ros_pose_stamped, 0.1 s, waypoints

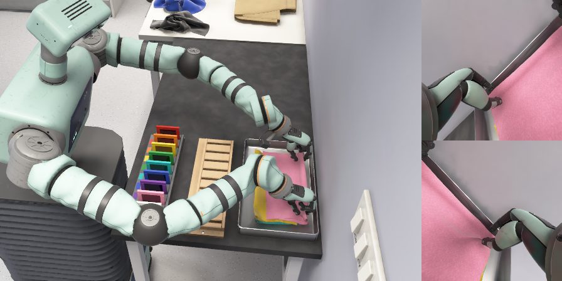R 755 -159 32, 15 0 -99, 99 -1 15, 3, tips 12 28 104, 13 51 105, 6 36 59. L 760 35 34, 15 0 -99, -99 1 -15, 4, tips 13 -27 104, 13 -51 105, 6 -37 60. Base. Camera 580 -878 973, -7 71 -70, 100 9 0
right_pose: {position: {x: 0.7549, y: -0.1587, z: 0.0324}, orientation: {x: 0.710, y: 0.700, z: 0.051, w: 0.053}}
right_gripper: {position: 0.0032}
right_thumb: {thumb_x: 0.0123, thumb_y: 0.0278, thumb_z: 0.1043}
right_index: {index_x: 0.0130, index_y: 0.0510, index_z: 0.1052}
right_middle: {middle_x: 0.0057, middle_y: 0.0360, middle_z: 0.0594}
left_pose: {position: {x: 0.7597, y: 0.0348, z: 0.0336}, orientation: {x: -0.701, y: 0.709, z: -0.054, w: 0.052}}
left_gripper: {position: 0.0041}
left_thumb: {thumb_x: 0.0129, thumb_y: -0.0269, thumb_z: 0.1043}
left_index: {index_x: 0.0132, index_y: -0.0505, index_z: 0.1052}
left_middle: {middle_x: 0.0056, middle_y: -0.0368, middle_z: 0.0601}
base: {forward: 0.0000, left: 0.0000, turn_left: 0.000}

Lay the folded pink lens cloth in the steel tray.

right_pose: {position: {x: 0.7584, y: -0.1592, z: 0.0473}, orientation: {x: 0.708, y: 0.699, z: 0.068, w: 0.070}}
right_gripper: {position: 0.0089}
right_thumb: {thumb_x: 0.0122, thumb_y: 0.0231, thumb_z: 0.1041}
right_index: {index_x: 0.0123, index_y: 0.0549, index_z: 0.1053}
right_middle: {middle_x: 0.0057, middle_y: 0.0356, middle_z: 0.0621}
left_pose: {position: {x: 0.7629, y: 0.0343, z: 0.0488}, orientation: {x: -0.699, y: 0.708, z: -0.072, w: 0.069}}
left_gripper: {position: 0.0082}
left_thumb: {thumb_x: 0.0129, thumb_y: -0.0246, thumb_z: 0.1043}
left_index: {index_x: 0.0129, index_y: -0.0552, index_z: 0.1052}
left_middle: {middle_x: 0.0056, middle_y: -0.0365, middle_z: 0.0620}
base: {forward: 0.0001, left: -0.0008, turn_left: 0.000}
